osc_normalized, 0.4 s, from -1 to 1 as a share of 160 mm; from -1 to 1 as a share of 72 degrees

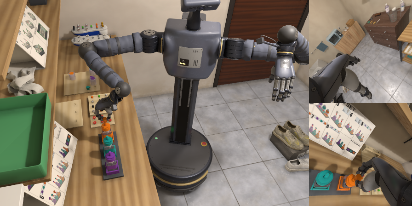R 429 -401 182, 0 -2 -100, 2 -100 2, 16, tips 14 30 125, 23 60 125, 6 61 125, -10 43 56, -22 42 51. L 421 354 471, 0 0 -100, -100 0 0, 96, tips 15 12 123, 21 -106 124, 4 -106 125, -13 -107 122, -28 -104 102. Base. Camera 1352 -10 1184, -73 -10 -68, -15 99 1

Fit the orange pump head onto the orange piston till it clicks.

[-0.006, -0.003, -0.092, -0.009, 0.004, 0.000, 0.99, 0.000, 0.000, 0.000, 0.000, 0.000, 0.000, 0.000, 0.000, 0.000, 0.000, 0.000, 0.000, 0.000, 0.000, 0.000, 0.000, 0.000, 0.000, 0.000, 0.000, 0.000, -1.00, 0.000, 0.000, 0.000, 0.000, 0.000, 0.000, 0.000, 0.000, 0.000, 0.000, 0.000, 0.000, 0.000, 0.000, 0.000, 0.000, 0.000, 0.000]
